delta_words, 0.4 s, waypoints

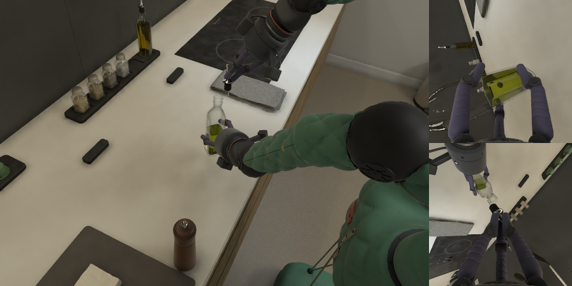R 69 462 649, -52 85 9, -63 -31 -71, 9. L 48 685 665, -31 51 80, 62 75 -23, 65. Camera 777, 5 73 68, 100 -6 0

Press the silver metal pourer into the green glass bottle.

R left 10 away 8 tipaway 4 ccw 4 tipleft 2 close 9 L right 12 up 1 away 5 cw 2 close 10
